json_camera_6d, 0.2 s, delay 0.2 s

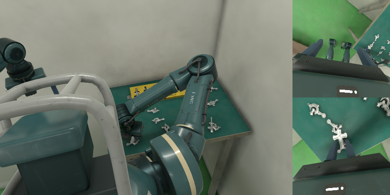R -58 164 920, 11 51 85, 98 7 -17, 26. L -359 23 753, 7 72 69, 89 -36 28, 110. Base. Camera 773, -7 -72 -69
{"right": {"position": [-0.058, 0.164, 0.920], "rotation": [0.150, -0.858, 0.492, 0.982, 0.072, -0.174], "gripper": 0.026}, "left": {"position": [-0.359, 0.023, 0.753], "rotation": [-0.451, -0.594, 0.666, 0.890, -0.357, 0.284], "gripper": 0.110}, "base": [0.000, 0.000, 0.000]}

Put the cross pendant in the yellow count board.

{"right": {"position": [-0.058, 0.167, 0.923], "rotation": [0.149, -0.858, 0.493, 0.982, 0.071, -0.173], "gripper": 0.020}, "left": {"position": [-0.359, 0.023, 0.753], "rotation": [-0.451, -0.594, 0.666, 0.890, -0.357, 0.284], "gripper": 0.110}, "base": [0.000, 0.000, 0.000]}
